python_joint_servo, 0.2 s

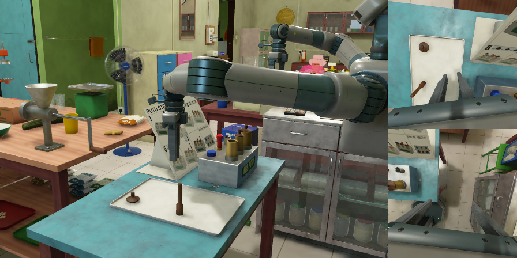R joints 124 60 -104 113 -68 98 -128, 505 -352 320, 0 0 -100, 0 -100 0, 128. L joints 103 47 -109 96 -82 80 -115, 632 315 138, -1 0 -100, 33 -95 0, 31. Torso joints 637. Base. Camera -25 1260 550, 50 -82 -26, -85 -53 2
right.servo_j([2.171, 1.050, -1.819, 1.970, -1.195, 1.711, -2.232])
right.gripper.move(0.128)
left.servo_j([1.801, 0.827, -1.903, 1.671, -1.423, 1.397, -2.005])
left.gripper.move(0.031)
torso.move(0.637)
base.move(0.000, 0.000, 0.000)

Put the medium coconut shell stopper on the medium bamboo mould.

right.servo_j([2.171, 1.049, -1.819, 1.968, -1.194, 1.712, -2.232])
left.servo_j([1.752, 0.855, -1.916, 1.515, -1.439, 1.371, -2.184])
